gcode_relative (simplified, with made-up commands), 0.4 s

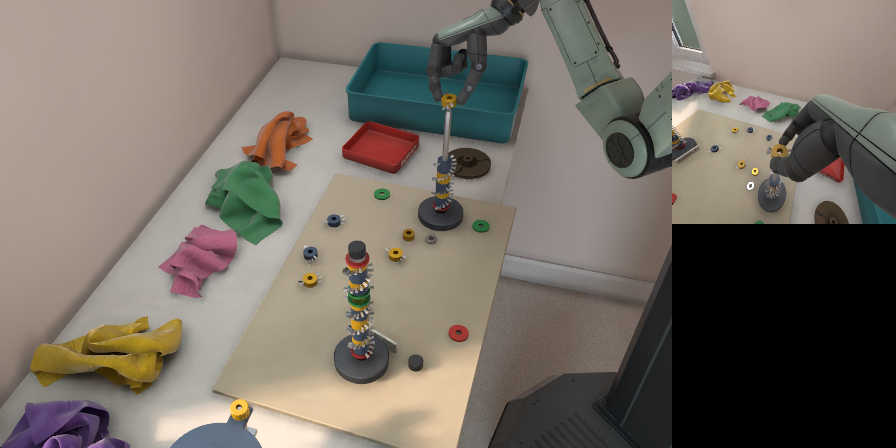R 199 -479 312, 37 28 -89, 61 -79 1, 13, tips 21 32 149, 21 75 150, 8 54 77, -13 52 68. Camera 879 333 960, -34 -65 -68, -86 50 -5

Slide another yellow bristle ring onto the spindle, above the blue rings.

G91 G1 X-0.1 Y0.3 Z-12.0 A0.0 B0.0 C0.0 S0.3
